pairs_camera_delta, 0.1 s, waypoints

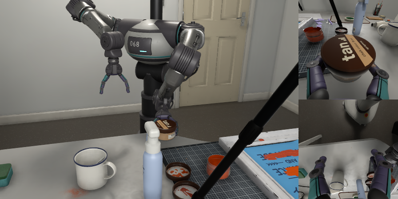R -122 -32 936, 1 96 30, 98 -7 19, 82, tips 0 -47 96, 8 46 96, -8 46 97. L 51 106 869, 1 65 -76, -100 1 0, 58, tips 0 34 96, 8 -36 97, -8 -36 97. Camera 1219, 0 -93 -36

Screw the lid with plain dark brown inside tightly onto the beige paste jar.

R: position x=+0 y=+1 z=+0 rotation rx=-0.2 ry=-0.9 rz=-0.2 grip=+1 thumb thumb_x=+0 thumb_y=+0 thumb_z=-1 index index_x=+0 index_y=+0 index_z=+0 middle middle_x=+0 middle_y=+0 middle_z=+0 | L: position x=+66 y=+11 z=-20 rotation rx=+0.0 ry=-15.6 rz=-5.9 grip=-15 thumb thumb_x=+0 thumb_y=-36 thumb_z=-10 index index_x=+0 index_y=+28 index_z=-4 middle middle_x=+0 middle_y=+29 middle_z=-4
